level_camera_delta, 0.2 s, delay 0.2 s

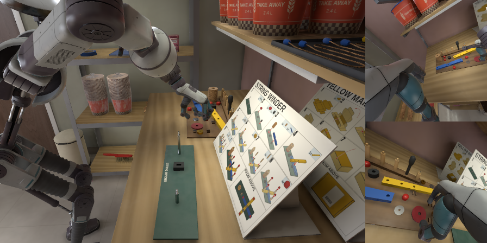R 50 452 875, -1 100 0, 96 0 -27, 35, tips 23 20 140, 23 97 142, 9 54 93. L -248 203 1147, 0 100 0, -91 0 -41, 119, tips 21 14 152, 30 -130 154, 6 -130 154. Camera 1406, -1 47 88, 100 2 0

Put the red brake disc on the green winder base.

R500501502500500500501t499500500i500500500m500500499 L500500500
